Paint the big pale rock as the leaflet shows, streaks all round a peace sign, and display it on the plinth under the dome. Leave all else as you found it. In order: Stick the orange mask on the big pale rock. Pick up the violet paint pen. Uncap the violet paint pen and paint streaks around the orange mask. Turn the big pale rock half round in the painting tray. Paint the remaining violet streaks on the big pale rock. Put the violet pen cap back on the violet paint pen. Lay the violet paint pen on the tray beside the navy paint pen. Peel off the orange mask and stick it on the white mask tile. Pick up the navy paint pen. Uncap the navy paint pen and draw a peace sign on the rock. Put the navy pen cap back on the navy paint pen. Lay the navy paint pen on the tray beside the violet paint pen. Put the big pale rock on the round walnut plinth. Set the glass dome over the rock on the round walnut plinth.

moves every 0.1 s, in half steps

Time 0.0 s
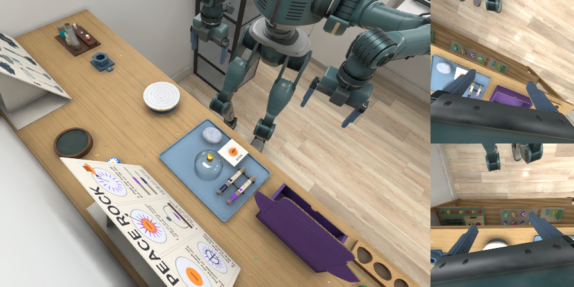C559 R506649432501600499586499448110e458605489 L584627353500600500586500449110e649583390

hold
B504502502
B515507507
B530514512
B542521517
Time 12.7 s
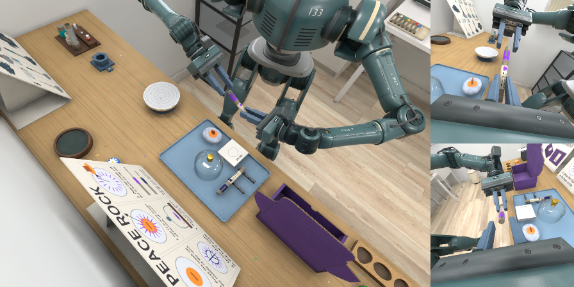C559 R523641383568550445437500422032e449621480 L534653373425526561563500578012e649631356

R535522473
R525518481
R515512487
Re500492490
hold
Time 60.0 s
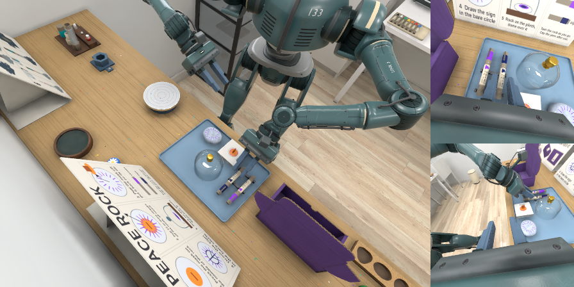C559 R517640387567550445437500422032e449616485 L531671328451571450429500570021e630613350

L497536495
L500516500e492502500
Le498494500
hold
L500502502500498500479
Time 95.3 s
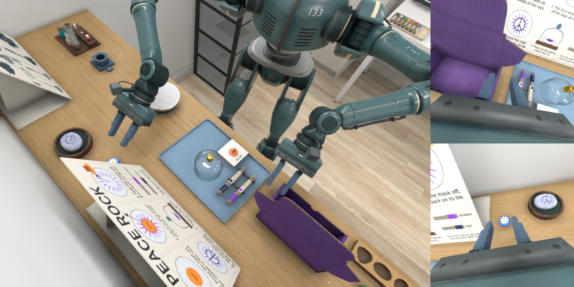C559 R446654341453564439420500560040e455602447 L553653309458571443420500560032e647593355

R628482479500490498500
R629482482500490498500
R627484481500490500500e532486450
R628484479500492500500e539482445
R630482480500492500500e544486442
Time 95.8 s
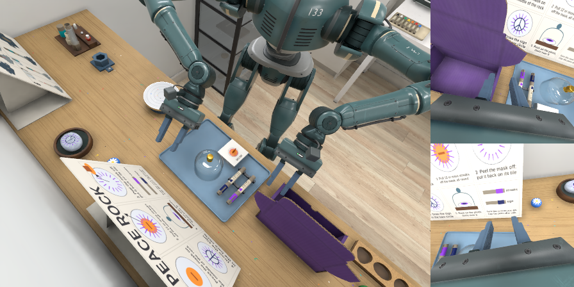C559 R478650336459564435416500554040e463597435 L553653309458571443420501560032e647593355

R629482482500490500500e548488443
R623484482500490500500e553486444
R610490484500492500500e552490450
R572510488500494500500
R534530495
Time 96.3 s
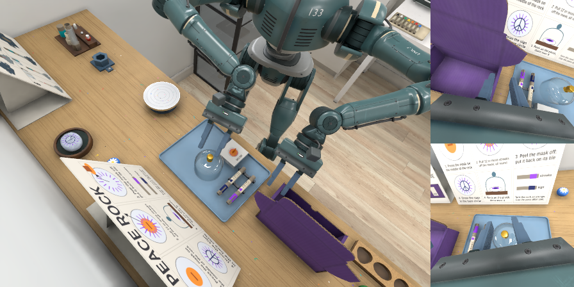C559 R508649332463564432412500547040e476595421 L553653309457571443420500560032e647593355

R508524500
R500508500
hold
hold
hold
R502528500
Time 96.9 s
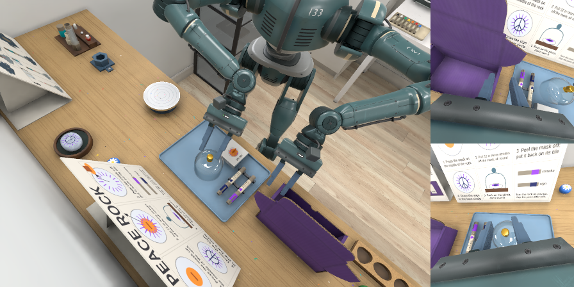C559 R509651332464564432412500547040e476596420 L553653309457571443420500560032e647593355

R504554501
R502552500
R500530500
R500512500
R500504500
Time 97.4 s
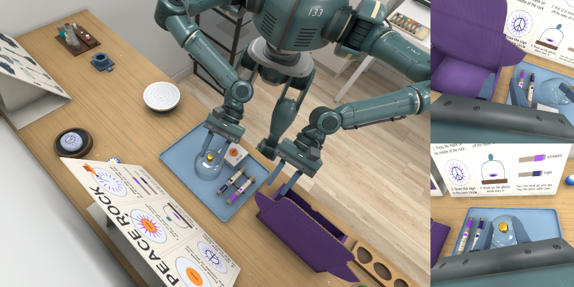C559 R509661332464564432412500547040e477602418 L553653309457571443420500560032e647593355

hold
R500500500500500500460
hold
hold
hold
hold
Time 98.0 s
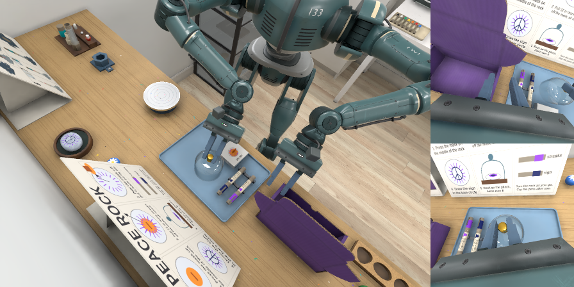C559 R509661332464564432412500547019e477602418 L553653309457571443420500560032e647593355

hold
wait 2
R500476500e499480504
R498450502e496468509
R489430504e490458518
R474428506500502500500
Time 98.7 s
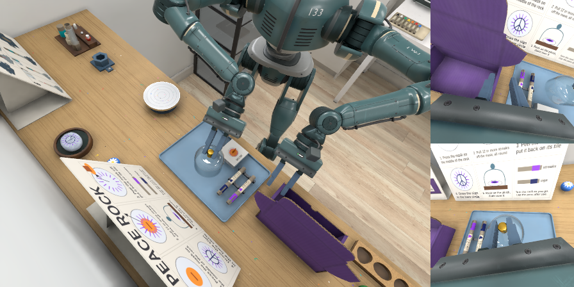C559 R509654332464564432412500547019e476596420 L553653308457571443420500560032e647593355

R439452517500506500500
R402482527500508500500
R382498531500510500500
R380500533500510500500e448500568
R382498533500510500500e454500570
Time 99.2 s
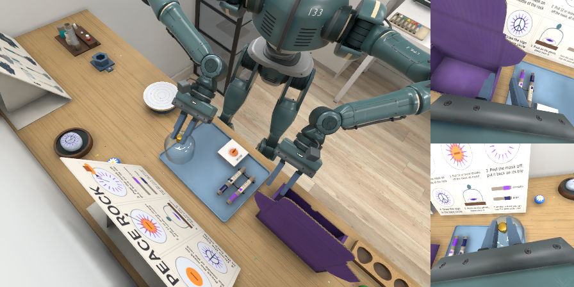C559 R483646339459564435415500553019e463594435 L553653309457571443420500560032e647593355

R382498535500510500500e458506568
R380500535500510500500e462510567
R380498533500510500500e470508563
R382498533500510500500e475510558
R382498533500510502500e480508551
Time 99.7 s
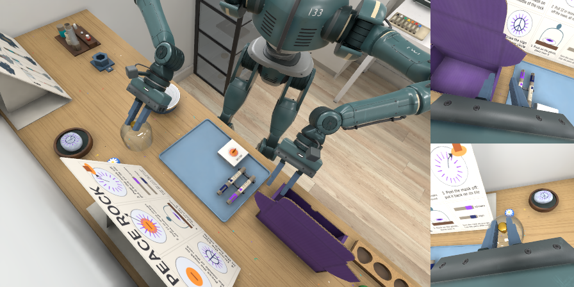C559 R450645348454564439421500561019e454596453 L553653308457571443420500560032e647593355

R380498535500510502500
R380498535500510500500
R384500533500510500500
R388500532500508500500e494504527
R419510523500506500500
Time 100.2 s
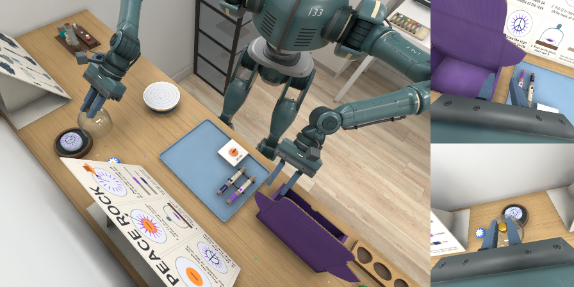C559 R418646357449564443426500567019e451599463 L553653309457571443420500560032e647593355

R454520514
R483518504
R496506501
hold
hold
hold
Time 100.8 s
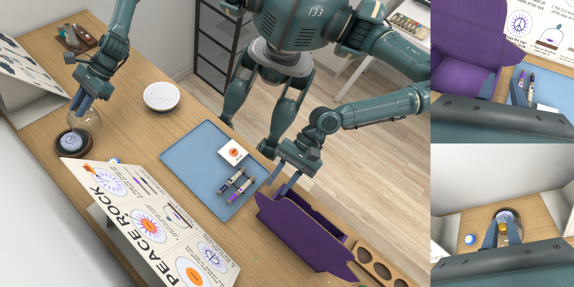C559 R412649359447564444427500569019e450601464 L553653309457571443420500560032e647593355

R482500480502500502500
R464502459505500505500
R459504454505500505500
R464506459505500505500
R472506467503500505500
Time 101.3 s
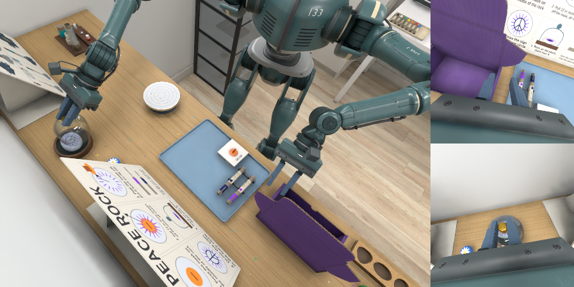C559 R404649351446564446427496569019e453602452 L553653308458571443420500560032e647593355

R481512475503500505500
R490518488503500505500
R499522494503500503500
R500520498503500503500
R503516497
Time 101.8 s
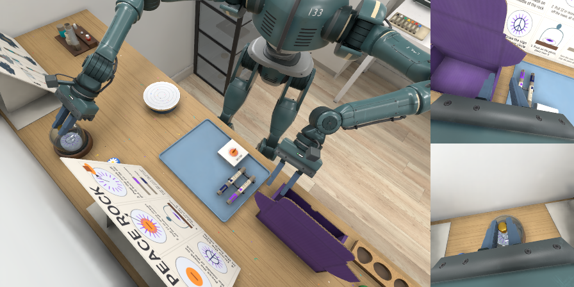C559 R401655347443564448427491568019e456605445 L553653309458571443420501560032e647593355

R505508495502500502500
R507502495
R505502497495500497500
R500504502490500492500
R492506506490500490500
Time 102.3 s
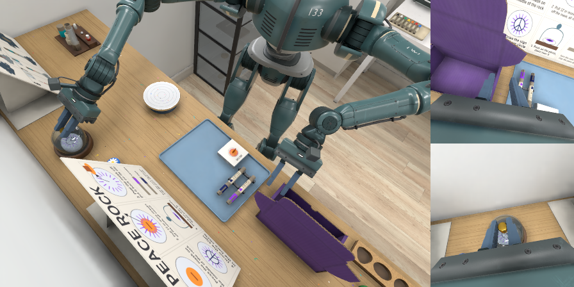C559 R402656346444564447428494569019e455606446 L553653308457571443420500560032e647593355

R492506506492500490500
R495502505495500495500
R500498502498500498500
R500498500
hold
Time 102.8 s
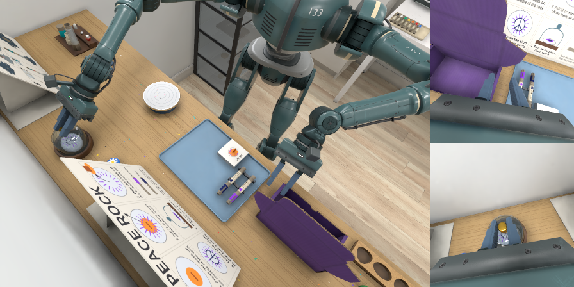C559 R401657347447564444427500569019e455607447 L553653309457571443420500560032e647593355

hold
R500502502
R500504502500500500517
hold
hold
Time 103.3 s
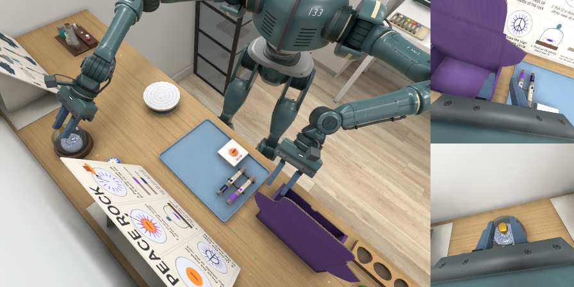C559 R400658347447564444427500569036e455607447 L553653309457571443420500560032e647593355

hold
R500496500
R500468500
R503436505
R525422526e488456543
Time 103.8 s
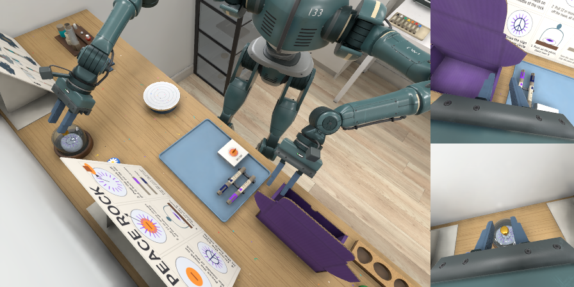C559 R401651348447564444427500569036e454605449 L553653308457571443420500560032e647593355

R548428550e482454572
R566436572e479464592
R573448578e484476597 L500500500
R548470552
R516492518
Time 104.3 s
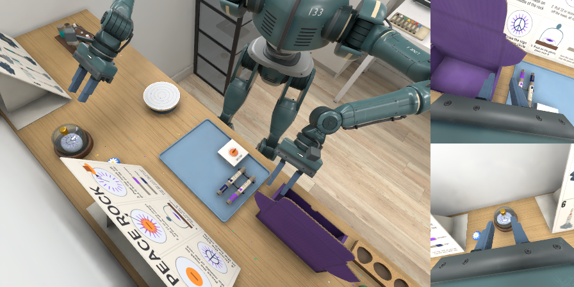C559 R416635364447564444427500569036e450596469 L553653309457571443420500560032e647593355

R502502500
hold
hold
hold
hold
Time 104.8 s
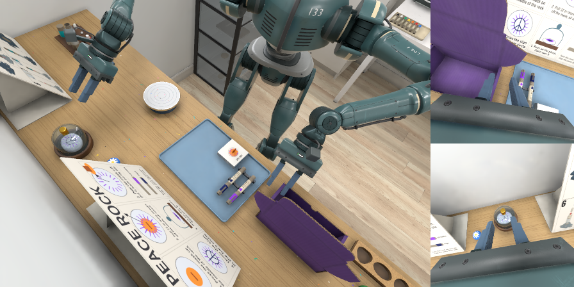C559 R416635364447564444427500569036e450596469 L553653308457571443420500560032e647593355

hold
hold
hold
hold
hold
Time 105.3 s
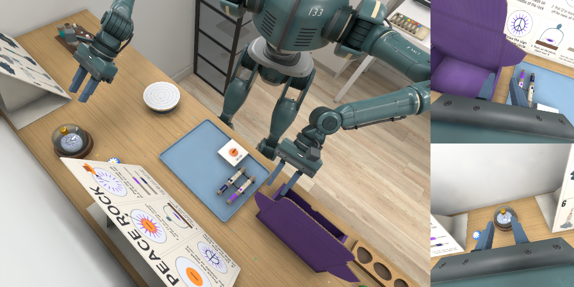C559 R416635364447564444427500569036e450596469 L553653308457571443420500560032e647593355

done
